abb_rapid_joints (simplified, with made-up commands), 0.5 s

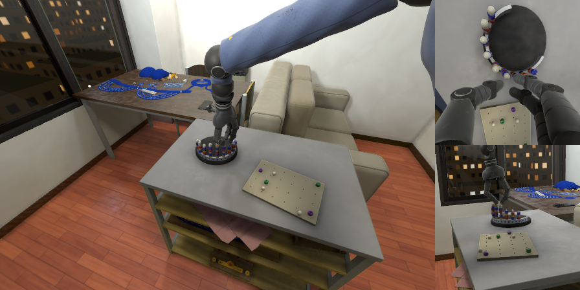R joints 122 10 -124 100 -60 17 -147, 792 30 144, 16 -6 -99, 80 -58 17, 13, tips 0 -19 176, 15 20 178, -15 15 177. Torso joints 555. Base. Camera 144 6 623, 78 7 -62, 9 -100 0
MoveAbsJ [122.5,9.7,-124.4,99.9,-60.2,17.1,-147.3], v10, fine, tool0;
g_MoveTo 13.4;
Set_thumb [0.0,-18.6,176.0];
Set_index [15.2,20.2,178.5];
Set_middle [-15.2,14.5,176.7];
Set_torso [554.9];
Set_base [0.0,0.0,0.0];

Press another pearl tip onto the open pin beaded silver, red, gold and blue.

MoveAbsJ [124.3,19.8,-126.9,107.6,-60.2,17.0,-146.0], v300, fine, tool0;
g_MoveTo 16.9;
Set_thumb [0.0,-20.4,176.4];
Set_index [15.2,19.7,178.2];
Set_middle [-15.2,18.7,178.0];
